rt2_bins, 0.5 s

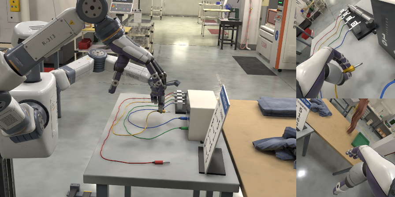R 401 -489 1312, 0 0 -100, 100 0 0, 96, tips 15 -12 123, 21 106 124, 4 106 125, -13 107 122, -28 104 102. L 621 470 916, 7 -2 -100, -16 -99 1, 10, tips 15 -33 124, 23 -57 125, 6 -58 125, -10 -42 56, -22 -42 51. Base. Camera 327 -1346 1562, 12 95 -30, 99 -11 3

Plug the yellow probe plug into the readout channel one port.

0 128 128 128 128 128 128 0 128 128 128 128 128 128 128 128 128 128 128 128 128 128 128 130 138 128 127 129 126 255 128 128 128 128 128 128 128 128 128 128 128 128 128 128 128 128 128 128
